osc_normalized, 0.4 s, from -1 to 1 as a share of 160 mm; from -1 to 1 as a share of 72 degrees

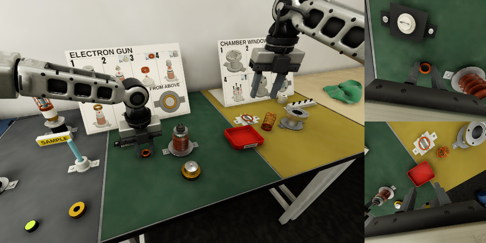R 567 -199 183, 0 0 -100, 0 -100 0, 46. L 464 153 13, 0 0 -100, 38 -92 0, 28. Base. Head 5 37. Camera 127 7 394, 80 6 -60, 8 -100 0

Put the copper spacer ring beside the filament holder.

[-0.082, 0.295, -0.009, 0.000, 0.000, 0.000, 0.21, 0.000, -0.001, 0.093, 0.000, 0.000, 0.000, 0.18, 0.000, 0.000, 0.000, 0.000, 0.000]
